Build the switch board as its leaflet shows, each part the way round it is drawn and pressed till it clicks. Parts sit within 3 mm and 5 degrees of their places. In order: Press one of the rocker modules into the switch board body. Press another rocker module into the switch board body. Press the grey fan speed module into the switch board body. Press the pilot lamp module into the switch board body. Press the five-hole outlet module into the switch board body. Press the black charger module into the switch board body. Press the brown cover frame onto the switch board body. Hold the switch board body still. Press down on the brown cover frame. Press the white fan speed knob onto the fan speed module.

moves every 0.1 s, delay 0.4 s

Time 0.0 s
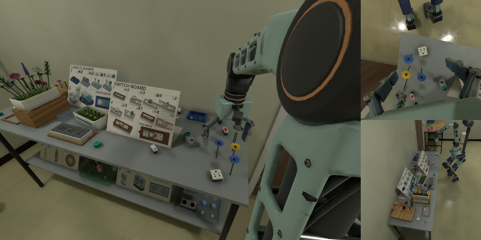C535 R541601361500600499401500486138e530505278

hold
R500498500
R500493500e500493500
R500487500e500486500
R500482500e500481500
R500477500e500480499
R500474500e500479499
R500477500e500479499
R500479500e500479500
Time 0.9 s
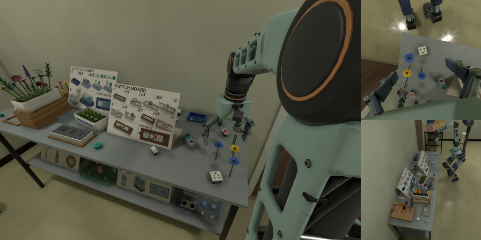C535 R541601361500600499401500487138e530506278

R500480500e500480500
R500480500e500480500
R500481500e500480501
R500481500e500480501
R500480500e500480500
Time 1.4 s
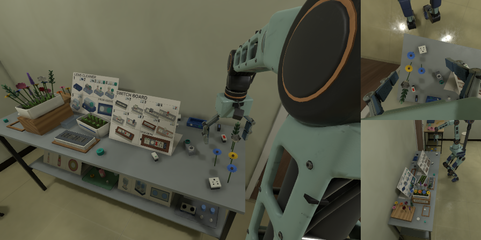C535 R541599361500600499401500487138e530506277

R500480500e500480500
R500480500e500480500
R500480500e500480500
R500481500e500480500
R500483500e500480501
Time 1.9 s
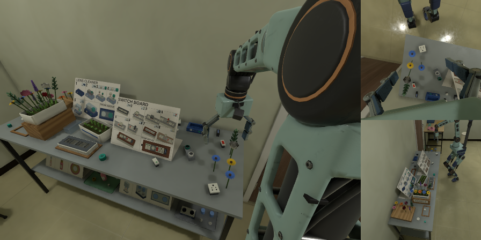C535 R541599361500600499401500487138e530506277

R500488500e500481502
R500494500e500489502
hold
hold
hold
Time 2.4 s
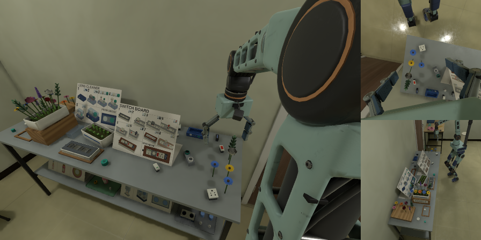C535 R541600361500600499401500487138e530506277

hold
hold
B501501500
B502503500
B504507500
B507510500
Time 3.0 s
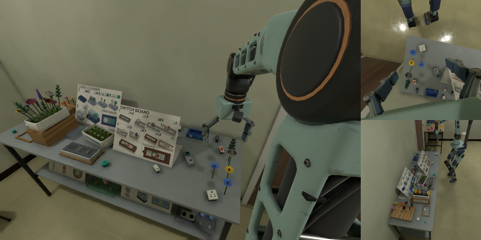C535 R541601361500600499401500487138e530505278

B509513500
B511516500
B513519500
B514522500
B516524500
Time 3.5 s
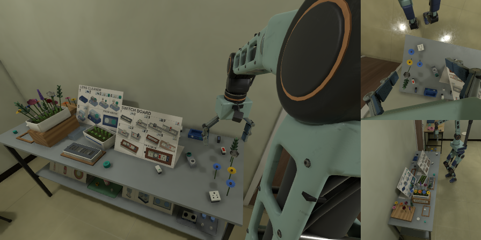C535 R541601361500600499401500487138e531505278

B518526500
B519528500
B521531500
B522533500
B523534500
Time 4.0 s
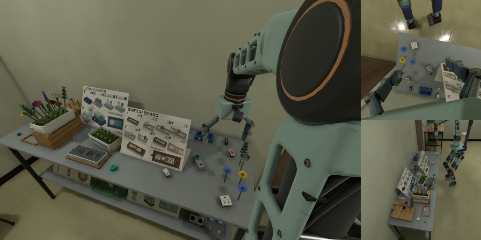C535 R541601361500600499401500487138e532505277

B524536500
B524536500
B525538500
B526538500
B527539500
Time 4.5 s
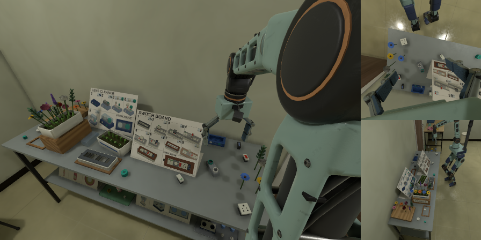C535 R541601361500600499401500487138e532505277

B527539500
B526539500
B526538500
B526538500
B525538500
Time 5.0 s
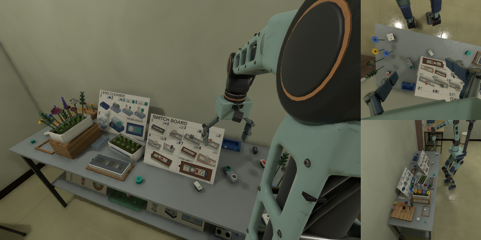C535 R541601361500600499401500487138e533505277

B524537500
B523535500
B523533500
B522532500
B520530500
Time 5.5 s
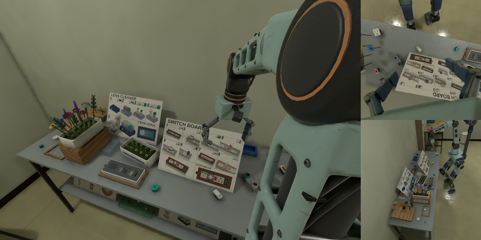C535 R541601361500600499401500487138e533505277

B518527500
B516524500
B515522500
B514520500
B512517501
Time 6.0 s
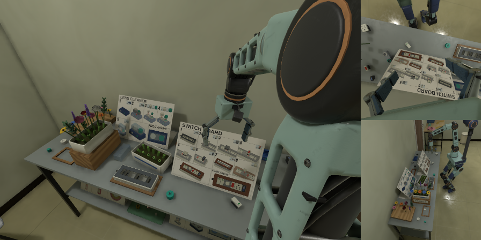C535 R541601361500600499401500487138e532505277

B509514501
B507511500
B505508499
B503505500
R500500500
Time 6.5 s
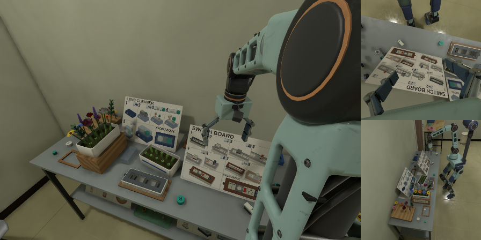C535 R541601361500600499401500487138e531505277

hold
hold
hold
R501500502500500500460
R508502509500500500460
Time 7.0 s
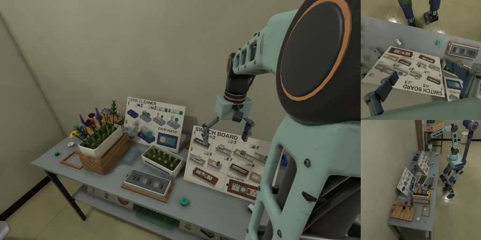C535 R541601361500600499401500487138e530505278

R517505519500500500460
R526505531500500500460
R532504538501501500460
R535503541503502500460
R536502541504502500460
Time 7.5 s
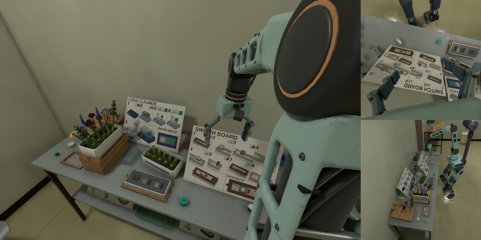C535 R544602364500600499401500487127e531506280

R536503541505502500465
R537507541505502500500
R537511540505503500500
R536515538505503500500
R536520537506503500500
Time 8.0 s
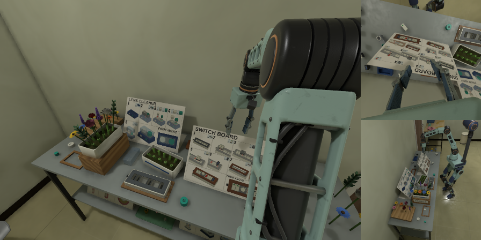C535 R562604385499600502401500489055e536512299

R535524535506502500500
R535529533505502499500
R533534531505503499500
R531536528505503500500
R529538525505502500500
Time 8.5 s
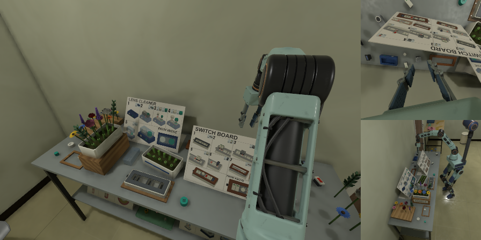C535 R581612405499600510400499494042e547525317

R528542524506502500500
R526543523506503499500
R525544521505503499500
R523545519505503500500
R520544516505502500500
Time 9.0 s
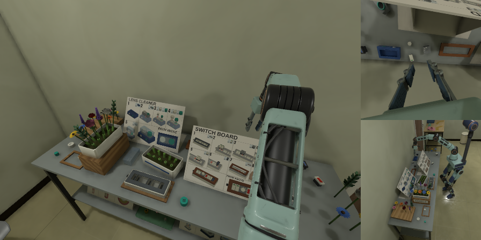C535 R599632420499599517400499498042e559544330

R518542513505502499500
R512533510504502499500
R507522506
R503510503
hold
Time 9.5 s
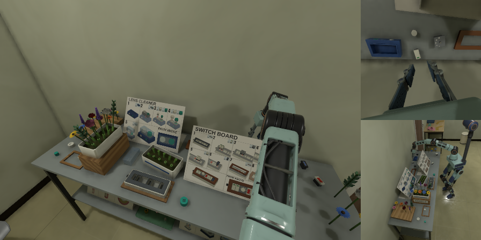C535 R611656430500597524400500502042e568566338

hold
hold
hold
R500500500
hold
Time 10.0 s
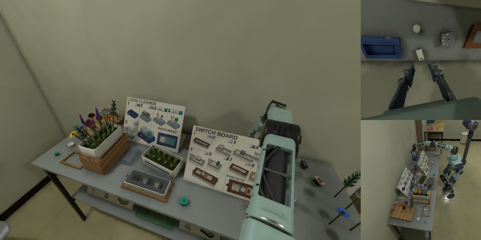C535 R614664432501596527400500504042e571575339

hold
R499507499
R497514498
R497517498
R498517499500499500500
R500517500
R501518500
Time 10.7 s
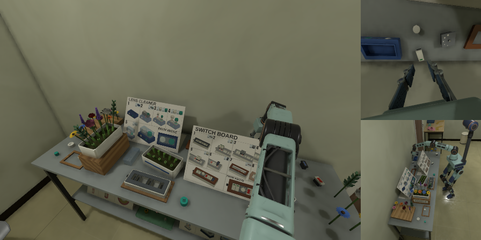C535 R614666432501596527400500504042e571575339

R500516500
R500513500
R500507500
hold
hold
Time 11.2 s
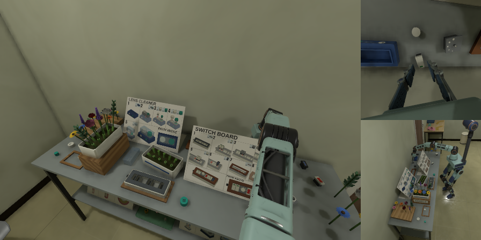C535 R613676431501596527400500503042e571579340

hold
R500500500500500500460
R500500500500500500460
R500500500500500500460
R500500500500500500466
hold
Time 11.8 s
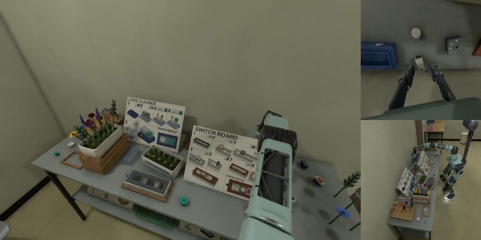C535 R613678431501596527400500503042e571581340

hold
hold
hold
R499486500
R498471500
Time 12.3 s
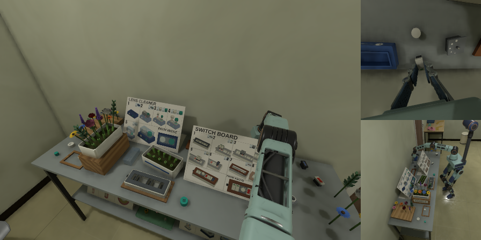C535 R613678431501596527400500503021e571581340

R495457499
R492451497
R488447496
R484449495
R481451495
R477451493
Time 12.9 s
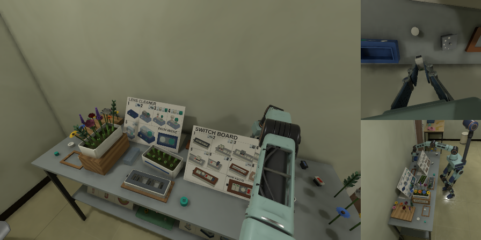C535 R612667431501596528400500503021e570573339

R474453491
R471455491
R469459490
R466462489
R462464487
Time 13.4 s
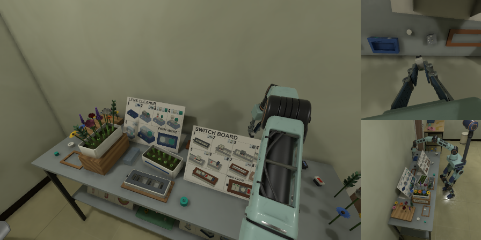C535 R603639428501596528400501503021e562551333

R459468486
R457473486
R454476485500501501500
R453481484500502501500
R452485484499503500500
